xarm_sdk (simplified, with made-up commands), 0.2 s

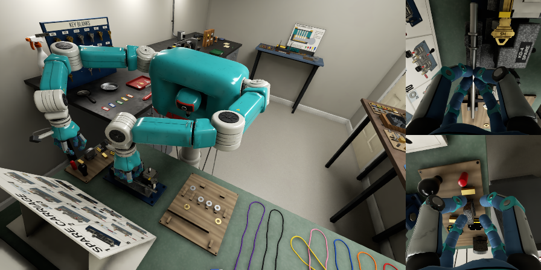R 489 -292 93, 0 0 -100, -81 -58 0, 30, tips 0 -22 123, 22 0 123, 0 22 123, -22 0 123. L 493 -11 110, 2 -1 -100, -71 -71 0, 5, tips 0 8 122, 10 0 123, 0 -10 122, -10 0 122. Base. Camera 777 318 661, -73 -24 -64, -41 90 14
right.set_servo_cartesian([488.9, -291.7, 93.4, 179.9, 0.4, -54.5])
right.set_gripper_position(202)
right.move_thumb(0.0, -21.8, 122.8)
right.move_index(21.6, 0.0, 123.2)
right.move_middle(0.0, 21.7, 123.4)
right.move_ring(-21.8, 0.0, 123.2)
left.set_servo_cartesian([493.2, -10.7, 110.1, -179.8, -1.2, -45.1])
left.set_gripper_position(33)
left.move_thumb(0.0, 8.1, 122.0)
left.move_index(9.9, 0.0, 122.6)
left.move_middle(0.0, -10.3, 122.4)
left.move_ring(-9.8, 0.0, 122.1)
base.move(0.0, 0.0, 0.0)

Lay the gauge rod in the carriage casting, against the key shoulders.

right.set_servo_cartesian([489.5, -284.2, 62.9, 180.0, 0.4, -54.5])
right.set_gripper_position(204)
right.move_thumb(0.0, -21.4, 122.4)
right.move_index(22.1, 0.0, 123.3)
right.move_middle(0.0, 22.0, 123.5)
right.move_ring(-22.0, 0.0, 123.6)
left.set_servo_cartesian([493.1, -10.1, 110.2, -179.8, -1.1, -45.0])
left.set_gripper_position(113)
left.move_thumb(0.0, 20.1, 122.4)
left.move_index(19.4, 0.0, 122.6)
left.move_middle(0.0, -18.8, 122.4)
left.move_ring(-19.3, 0.0, 122.1)
base.move(-0.1, 0.0, 0.0)
